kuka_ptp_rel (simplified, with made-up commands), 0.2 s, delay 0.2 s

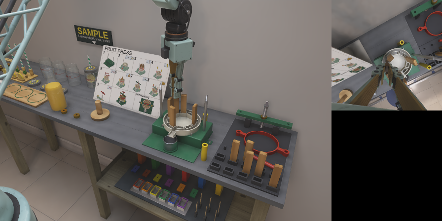R joints 11 38 99 0 43 25, 804 -150 182, -1 0 -100, -58 -81 0, 11. Torso joints 152. Camera -55 -586 737, 72 41 -56, 48 -88 -2

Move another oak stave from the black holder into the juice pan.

PTP_REL {A1 -0.01, A2 0.25, A3 0.07, A4 0.00, A5 -0.32, A6 0.01}
GRIP(8.8)
